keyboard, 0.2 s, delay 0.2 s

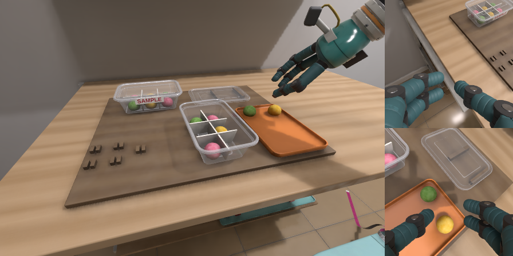R 207 140 362, -46 79 39, 41 -20 89, 37, tips 0 -27 146, 12 26 147, -12 27 147. L -373 62 154, 22 75 62, 94 1 -35, 12, tips 0 15 146, 12 -14 147, -12 -14 147. Base. Head -14 36. Camera 233, 0 59 81, 100 0 0

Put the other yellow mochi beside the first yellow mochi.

R> f5 L> x1
